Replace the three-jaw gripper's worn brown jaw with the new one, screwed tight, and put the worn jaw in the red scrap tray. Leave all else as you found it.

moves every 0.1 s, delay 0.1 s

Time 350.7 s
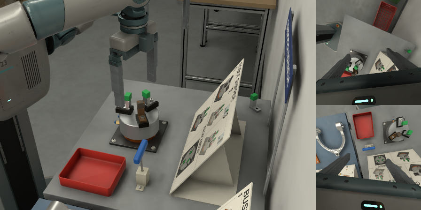C536 R488633453500600500555500584128e411580419 L509638562500600500597500525128e490607637

R499507500500511500460 L498498500500500499460
R499516500500522500460 L498499500500500499460
R499524500501533499460 L498499500500500500460
R499528499501540499460 L498499500500500500460
R499532500501543499472e499502497 L498499499500500500460
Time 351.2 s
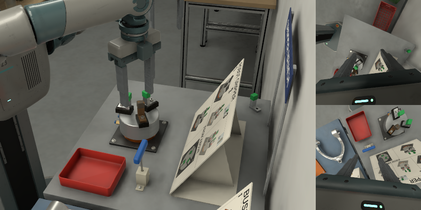C536 R489639454500600500575500566059e411580418 L509638563500600500597500525072e490607637

R500536500501544500500e501502499 L498499499500500500487
R500542501501545500500e502504499
R500548500502544500500e505507498
R500559500502542500500
R500565499501537499500
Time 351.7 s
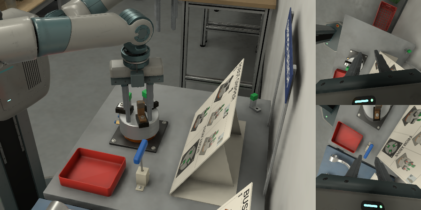C536 R489657454500600501600499504046e411581417 L509638563500600500597500525044e490607637

R500565500501526499500
R499558500500514499500
R498547500e512520497
R498538500e511517498
R499532500e510515499
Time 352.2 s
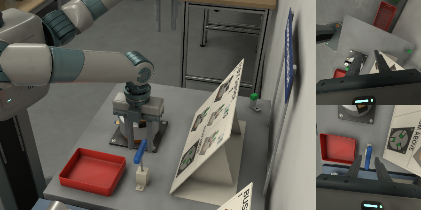C536 R490684454501600502596499474046e416589415 L509638562500600500597500525044e490607637

R499527500e509514499 L498498500
R498518500501500500500
R499508500
hold
hold
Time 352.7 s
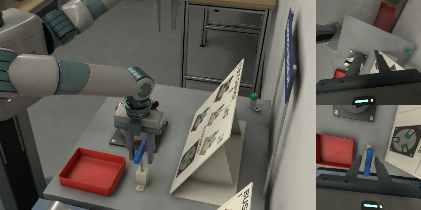C536 R490693454501600502596499474046e418594414 L509638562500600500597500525044e490607637

hold
hold
hold
R497498499
hold
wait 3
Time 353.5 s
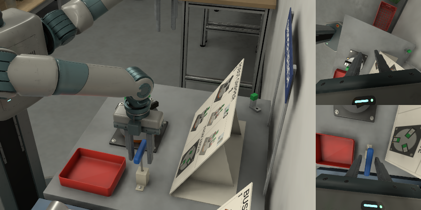C536 R489692454501600502596499474046e418594414 L509638562500600500597500525044e490607637

R499499500500500500460
R499499500500500500460
R499499500500500500472
hold
R498492500
R498480500
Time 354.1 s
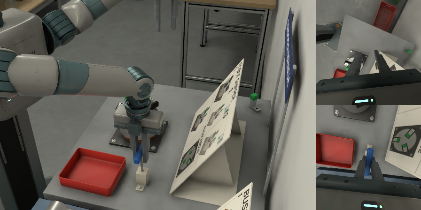C536 R489692454501600502596500474017e418594414 L509638562500600500597500525044e490607637

R498468500
R498462500
R498458503500505500500
R499454510500514500500e495476516
R499450523500527501500e497467529
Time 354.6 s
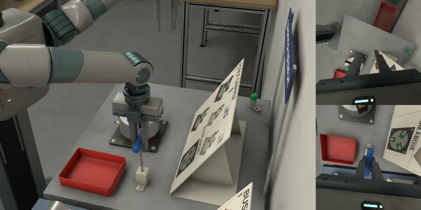C536 R489680454501600502596499472017e415589415 L508638562500600500597500525044e490607637

R499448537500540501500e499462542
R499452549500549501500e501462550
R499458552500553501500e502464555
R498467551501555501500e502469555
R499475546501555501500e501474554
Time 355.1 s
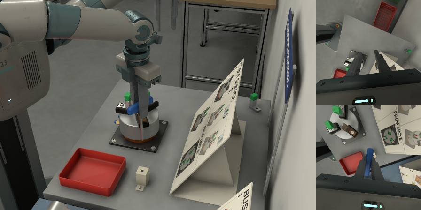C536 R489659470501600501564500423017e413572432 L509638563500600500597500525044e490607637

R498482540501555501500
R499487534500555500500e501485543
R499492529500556500500e503493531
R499496524500556500500e506499521
R499500520501555501500e508503513
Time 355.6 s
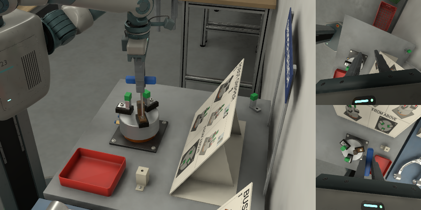C536 R489652488501600501485501401017e413563453 L509638563500600500597500525044e490607637

R499502517501555501500e508505510
R498504514500555500500e508506507
R498506512500555500500e508506505
R498507510500555500500e508506504
R498507507500555500500e508506504
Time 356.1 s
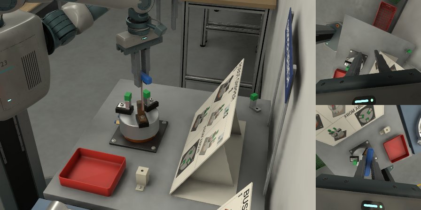C536 R489653495501600500416501446017e415563457 L509638562500600500597500525044e490607637

R498507505500553500500e508507502
R499506503500548500500e505504506
R499508502500536500500
R499512500500521500500e506504504
R498513500e508507497
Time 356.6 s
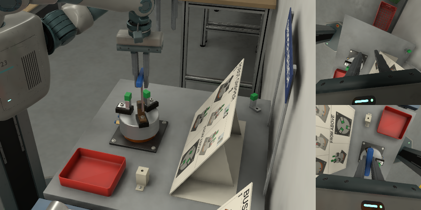C536 R489657498500600500402501519017e416564459 L509638562500600500597500525044e490607637

hold
hold
hold
hold
hold
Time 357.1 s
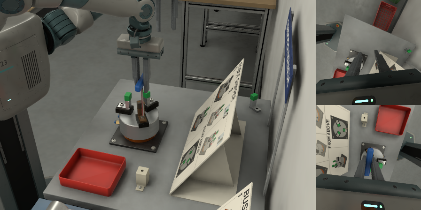C536 R489660498500600500403500526017e418566458 L509638562500600500597500525044e490607637

hold
R498501500
R498503500
R498505500
R498505500
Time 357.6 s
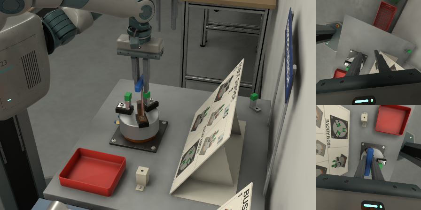C536 R489661498500600500403500526017e418566459 L509638562500600500597500525044e490607637

R498504500
hold
hold
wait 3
R498500500501497500500
R498501500501479500500
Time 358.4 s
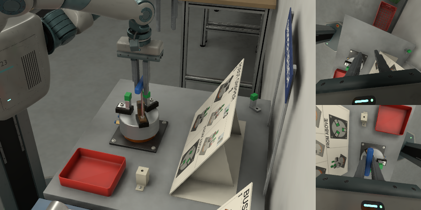C536 R489663498500600499403500526017e418566459 L509638562500600500597500525044e490607637

R498501500500458500500
R498500500500443500500
R498500500501437501500
R498500499501436501500
R498500499501436501500
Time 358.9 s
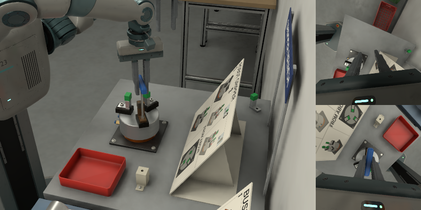C536 R489663498500600499406500467017e421571451 L509638563500600500597500525044e490607637

R498500499501436500500
R498500500501436500500
R497500499501436500500e511523484
R498500499501436500500
R497500499501437500500
